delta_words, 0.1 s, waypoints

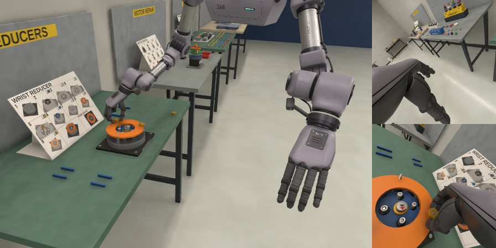R -325 597 1186, 0 100 2, -85 1 -53, 30, tips 15 24 125, 23 70 126, 5 69 125, -11 40 65, -27 38 59. L 251 392 474, 0 100 0, 57 0 82, 96, tips 15 12 123, 26 -105 124, 5 -106 125, -16 -106 122, -40 -102 103. Base. Camera 692, 1 46 89, 100 -3 0

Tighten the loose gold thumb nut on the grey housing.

R left 1 up 1 tipnear 1 ccw 13t500500500i500499500m500500500r500500500l500501499 L right 0 tipaway 0 B500500500
